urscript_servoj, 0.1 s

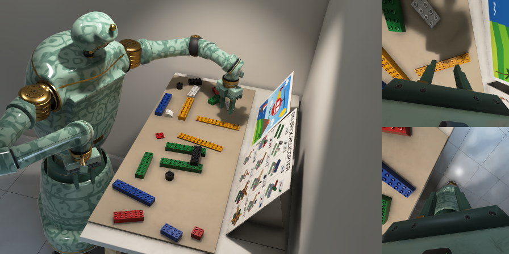R joints 94 73 -71 141 -129 119 52, 383 -282 65, 1 0 -100, -43 -90 0, 43. L joints 101 65 -75 97 131 -124 -31, 539 391 82, 0 0 -100, 97 -26 0, 43. Torso joints 169. Base. Camera 1185 -953 1084, -41 68 -60, 82 56 7
servoj([1.6449, 1.2808, -1.2442, 2.4525, -2.2434, 2.0791, 0.9072]) # right
rq_move(154) # right
servoj([1.7586, 1.1421, -1.3108, 1.6962, 2.2947, -2.1558, -0.5358]) # left
rq_move(154) # left
set_torso([0.169])
set_base([0.000, 0.000, 0.0000])

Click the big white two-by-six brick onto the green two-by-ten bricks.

servoj([1.6449, 1.2800, -1.2452, 2.4515, -2.2446, 2.0795, 0.9066]) # right
servoj([1.7175, 1.1690, -1.2902, 1.6819, 2.2623, -2.1305, -0.6301]) # left
set_base([0.000, 0.000, -0.0001])
